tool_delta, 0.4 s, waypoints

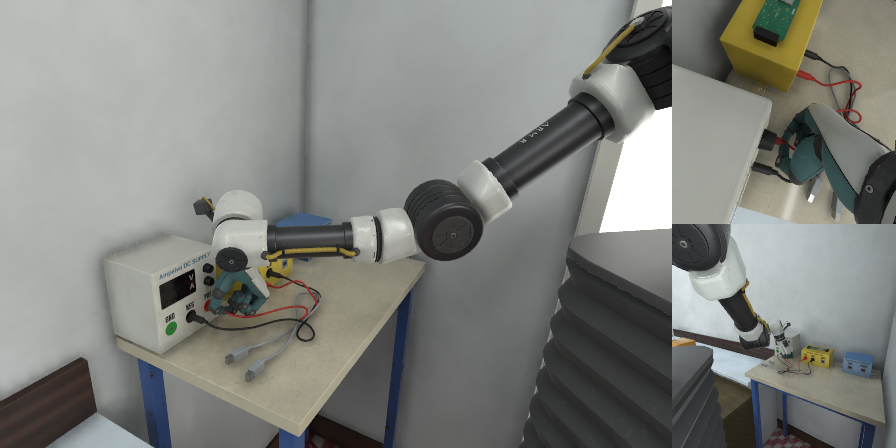R -194 416 646, -46 86 -20, 49 43 76, 0, tips 17 38 106, 19 53 108, 7 44 64, -10 41 57, -21 40 52. Camera 442, 1 33 94, 100 -4 0

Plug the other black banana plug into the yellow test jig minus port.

R511497498500500500500t503517489i504482488m500501499r500501499l500501499
